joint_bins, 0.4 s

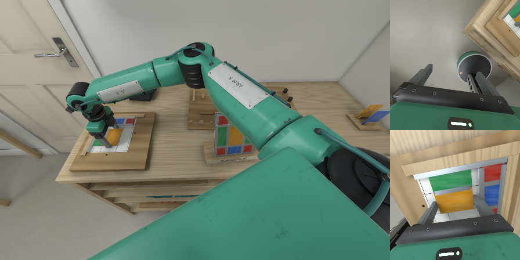R joints 91 0 -105 71 -84 76 7, 615 103 35, 0 0 -100, 89 -45 0, 89. L joints 127 83 -100 127 110 -108 47, 384 402 274, 0 0 -100, 0 -100 0, 110. Torso joints 585. Base. Head -28 52. Camera 121 -33 549, 54 -29 -79, -47 -88 0

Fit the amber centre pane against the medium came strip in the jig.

128 128 128 127 128 128 128 241 128 128 128 128 128 128 128 255 128 128 128 128 128 128
